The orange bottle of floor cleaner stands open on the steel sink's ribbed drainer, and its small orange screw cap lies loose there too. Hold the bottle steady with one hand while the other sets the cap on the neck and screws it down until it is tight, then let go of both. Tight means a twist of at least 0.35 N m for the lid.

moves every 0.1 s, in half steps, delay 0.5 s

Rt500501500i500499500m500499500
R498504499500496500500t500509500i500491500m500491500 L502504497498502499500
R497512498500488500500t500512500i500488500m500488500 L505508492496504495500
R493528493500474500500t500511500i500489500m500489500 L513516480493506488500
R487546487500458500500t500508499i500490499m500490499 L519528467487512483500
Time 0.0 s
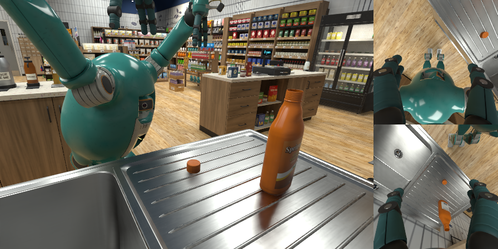C520 R476485370501600501524499597126t500425646i512574647m488574647e410463374 L514491456500600501476500403126t500575645i512426647m488426647e510461526

R486560481502450501500t500507500i500489500m500489500 L524538456483514478500
R489572481502448501500t500506500i500489500m500489500 L528542449482514477500
R492578486500448500500t500506500i500488500m500488500e491564444 L532546447483516478500
R498578489499448502500t500507500i500489500m500489500e483542470 L534546446483516478500e530532491
R503576492501448503500t500508500i500489500m500489500e481522488 L533546448482514477500
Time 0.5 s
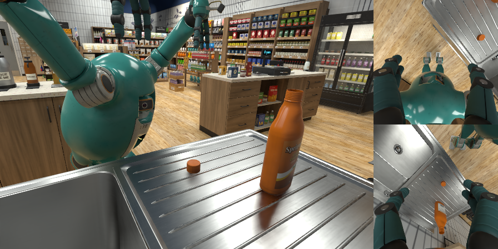C520 R474489369501600500510500600107t500437646i512561647m488561647e409466371 L517494453506600496472498404126t500575645i512426647m488426647e511461526

R510578495502448501500t500508500i500495500m500495500e488522490 L532546447482514477500
R517576499501448498500t500509500i500495500m500495500 L533546445483516478500
R525574502500448500500t500509500i500495500m500495500 L533548445483516478500
R533572504500448500500t500509500 L534546446482514477500
R538570508500448500500t500501500i500496500m500496500 L533548448481514478500
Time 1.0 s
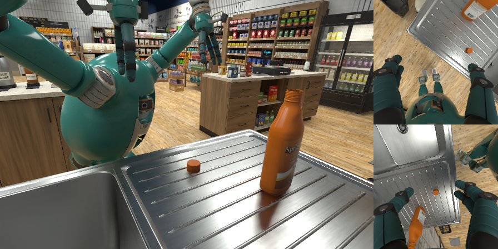C520 R473508365501600500465500594083t500446646i512546647m488546647e405482356 L524505439523595480458492410126t500575645i512426647m488426647e516466524

R540564511500446500500t500511498i500489498m500489498 L533548448482516479500
R546560513500448500500t500504499i500497499m500497499 L534546446483516478500
R551560516500448500500t500512498i500494499m500494499 L535546444482514477500
R553556517501448498500t500498501i500506501m500506501 L535546444482514477500
R555552518501448498500i500505501m500505501 L535546444483514478500
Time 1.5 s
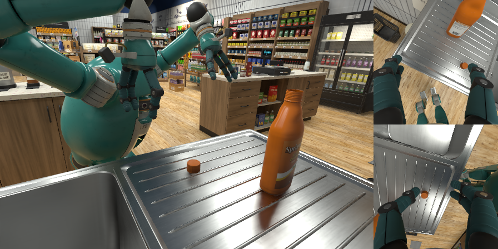C520 R480530365500600501421499561060t500460646i512537647m488537647e407488351 L535519422540582459442488419126t500575645i512426647m488426647e521473521

R558548520498448499500e577558480 L537544445482514477500
R558544520498446499500t500497500 L537542445482516477500
R555538521500446500500 L535536449482516477500
R546534517500448500500 L530530457482514477500
R538526515501448498500 L524524466483514478500
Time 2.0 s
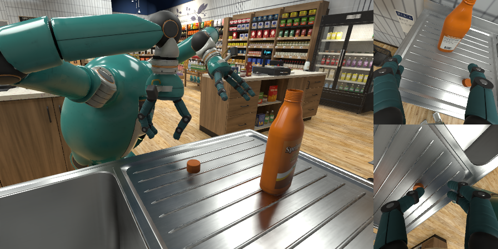C520 R492545369500600501402499520045t500469645i512531646m488531646e422501343 L543531408547567443430490430126t500575645i512426647m488426647e527483516

R526516512501458498500 L518514476486512481500e512544496
R517510506500472500500 L510508485489508488500
R508506503500484500500 L504504493493504493500
L504502498
R500500500
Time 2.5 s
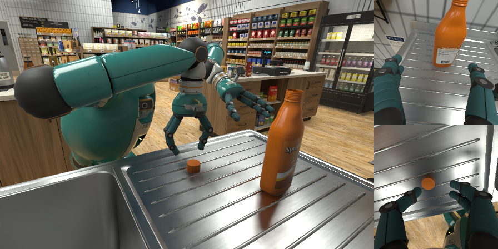C520 R508558375500600500406500465056t500463645i512535647m488535647e442515340 L553542393550544425418497444126t500575645i512426647m488426647e532498510

hold
hold
R501508506 L499504487t500495500i500505500m500505500
R502516508498500499500 L497508472
R502530511 L496518447t500495500i500505500m500505500
